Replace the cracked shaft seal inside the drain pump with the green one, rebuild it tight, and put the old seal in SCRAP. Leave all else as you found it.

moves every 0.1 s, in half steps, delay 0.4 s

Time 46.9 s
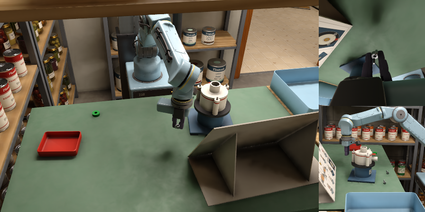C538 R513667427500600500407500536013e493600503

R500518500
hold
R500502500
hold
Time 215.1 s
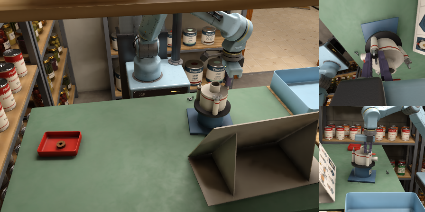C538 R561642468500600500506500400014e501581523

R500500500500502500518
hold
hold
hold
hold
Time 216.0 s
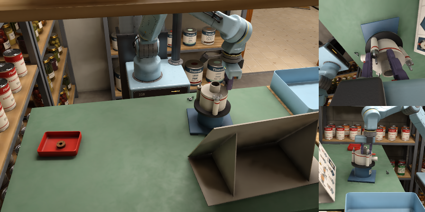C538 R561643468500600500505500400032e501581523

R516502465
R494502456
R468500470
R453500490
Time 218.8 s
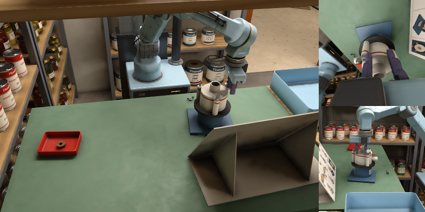C538 R560643461500600500505500400032e503585519

R547500510
R551500487
R524500465e522532469
R496500454
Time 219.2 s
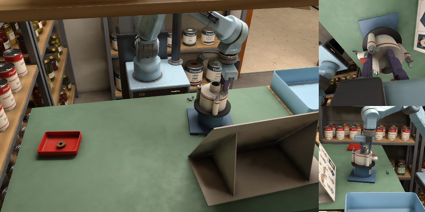C538 R559643468500600500505500400032e500580524

R468500466
R453500488
R457500516
R472500535
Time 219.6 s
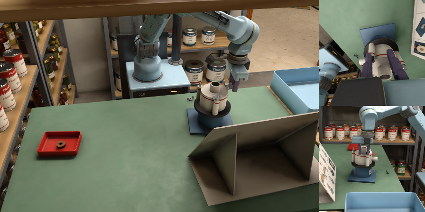C538 R565643463500600500505500400032e505586518

R506500540
R530500533
R533500518
R530502506500498500493
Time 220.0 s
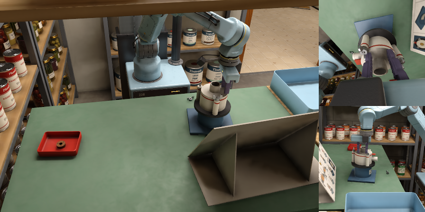C538 R557643465500600500505500400032e499582522

R506504496
R492504494500500500469
hold
R498500496
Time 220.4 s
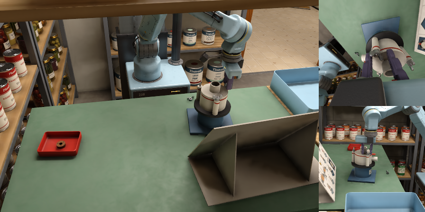C538 R563643469500600500506500400027e502581523

hold
hold
hold
R502500500500542500500
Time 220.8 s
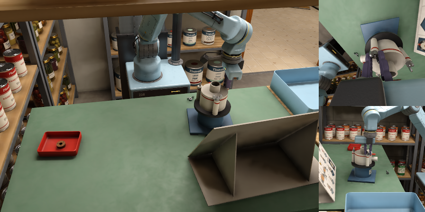C538 R561644468500600500506500400013e501582522

R504500498500584500500
R504500498500596500500
R504500498498598500500
R504500496498600500500e512498505
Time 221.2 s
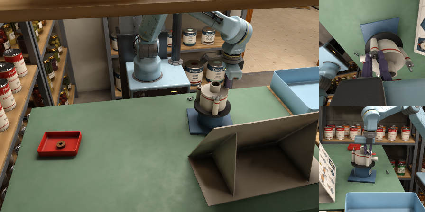C538 R562644468500600500493500400013e502581523

R502498496498602500500
R502498494500600500500
R500498494500594500500
R500498496498560500500
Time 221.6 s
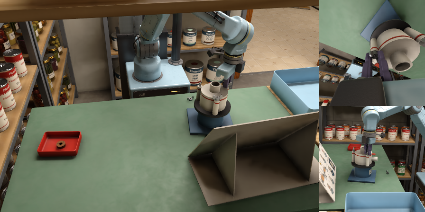C538 R563644467500600500428500431013e506581525

hold
hold
R498498498500504500500
R498498498500504500510
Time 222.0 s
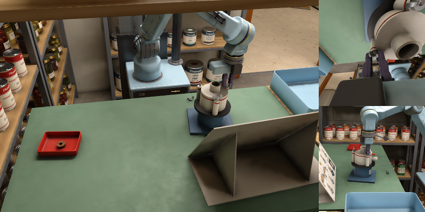C538 R563644466500600500401500484013e509580526

hold
hold
hold
hold
hold
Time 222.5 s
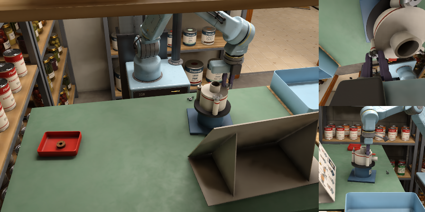C538 R563644466500600500401500486016e509581526

R502484500
R506468502
R502456506500504500500
R493458512500510500506
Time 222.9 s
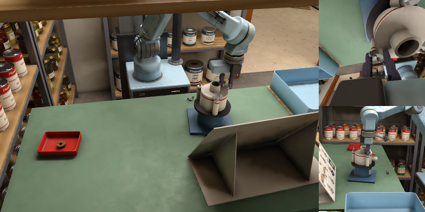C538 R563644466500600500401500488024e509581526

R469478528500524500500
R448504545500540500500
R431530560500556500500
R423546566500566500500
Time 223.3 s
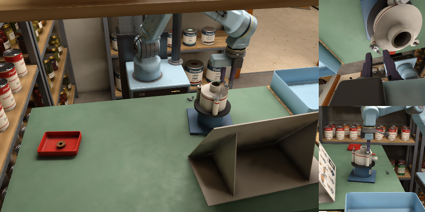C538 R563636468500600500400500491025e509579529

R433560559500568500500
R450570545500564500500
R462590534500566500500
R464604532500570500500
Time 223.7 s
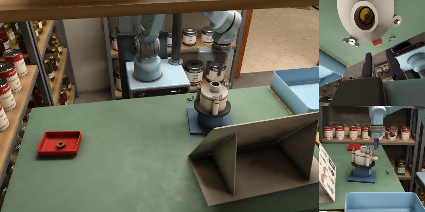C538 R549641479500600500405500530030e500569542

R467600528500562502500
R475580521500548502500
R485552515500534500500
R490528508500518500500
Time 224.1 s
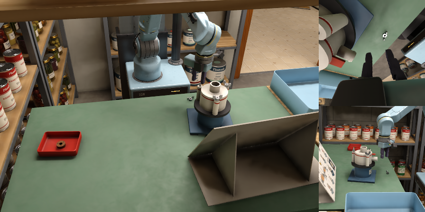C538 R540660488501600500432501573030e499567546

R496512504500508500500
hold
R500500500
hold
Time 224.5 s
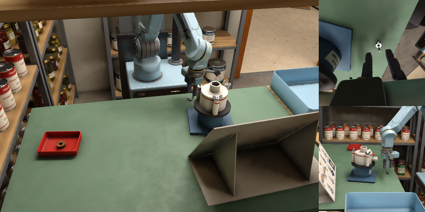C538 R536673492500600500454500589030e501569544

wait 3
R500514500
R498528500500498500500
R496532502
R496528504
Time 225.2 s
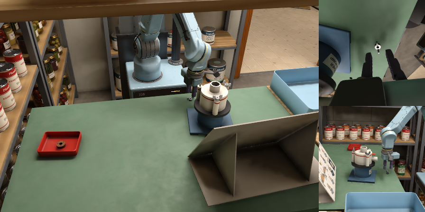C538 R536673492500600500455500589030e501569544

R496522508
R496512508502500500470
R498504506
R498502502
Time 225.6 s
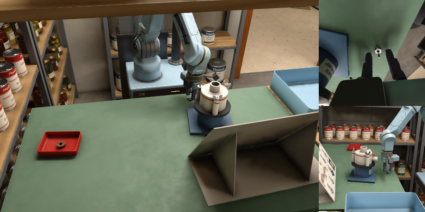C538 R535680492500600500454500589030e503570540

hold
hold
hold
R500476498
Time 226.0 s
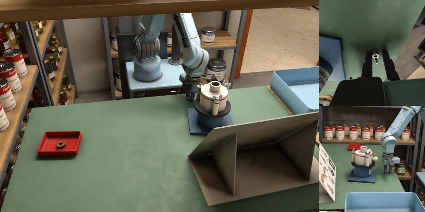C538 R535681493500600501454499589014e503571540

R502450492500496500500
R503422476500486500500e475486523
R506404456500476500500e473488517
R507394446500470500500
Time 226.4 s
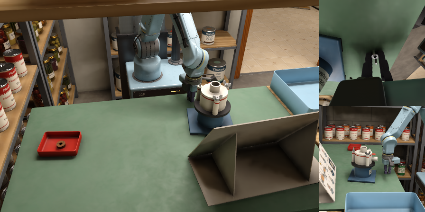C538 R534681493500600501454499589014e502570541

R509394443500468500500
R509398443500470500500
R507408448500474500500
R506438462500480500500
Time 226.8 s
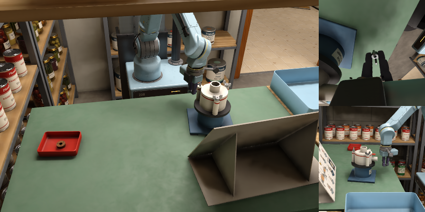C538 R535660485500600500441500581014e498567545

R504464470500486500500
R506482464500488500500
R506494454500488500500
R506500460500490500500
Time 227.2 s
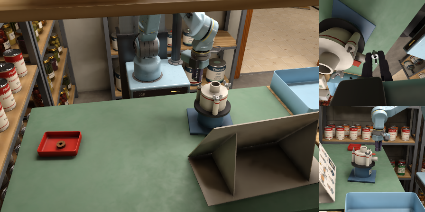C538 R537642475500600500427500569014e497568543

R505500474500492500500
hold
hold
R500498500
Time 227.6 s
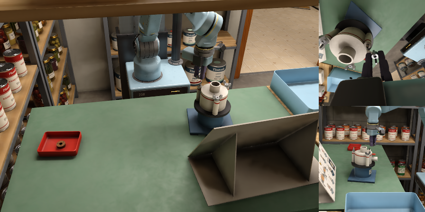C538 R538638467500600501421500562014e499572536

hold
hold
hold
hold
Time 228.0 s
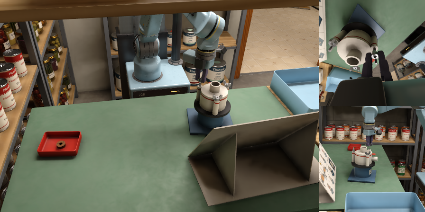C538 R538638465500600501420500559014e499573535

R500506502
R500510502498500500500
R500514500
R500518500
R500518500
R500514500
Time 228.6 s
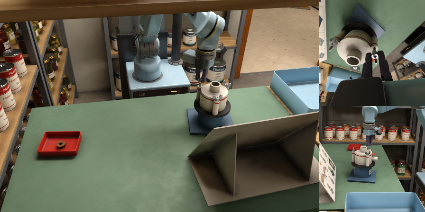C538 R538639465500600501420500560014e499573535

R500508500
hold
hold
R500500500500500500518
